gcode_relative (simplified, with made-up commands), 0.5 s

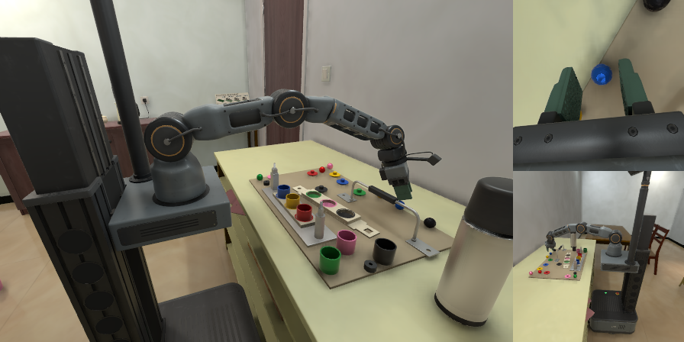R 733 -152 826, 26 -31 -91, -77 -64 0, 43. Base. Camera 90 -632 1181, 28 89 -37, 95 -31 -4

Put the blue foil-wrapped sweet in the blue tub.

G91 G1 X-0.5 Y-0.3 Z-31.4 A0.0 B0.0 C0.0 S39.8
